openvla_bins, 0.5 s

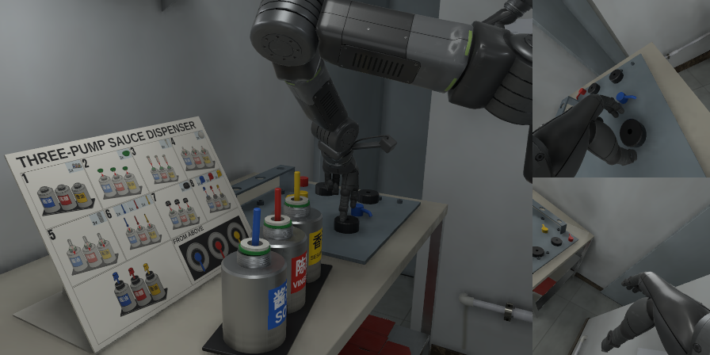R 623 -341 1406, 0 96 27, -83 -16 54, 96, tips 15 -12 123, 21 106 124, 4 106 125, -13 107 122, -28 104 102. L 179 68 1095, 0 96 27, -30 26 -92, 71, tips 15 -4 125, 24 -89 126, 6 -90 126, -10 -40 66, -21 -39 59. Base. Camera 421, 0 -96 -27

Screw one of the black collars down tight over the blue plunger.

128 128 128 128 128 128 255 128 128 128 128 128 128 128 128 128 128 128 128 128 128 128 129 128 127 128 128 128 188 128 128 128 128 128 128 128 128 128 128 128 128 128 128 128 128 128 128
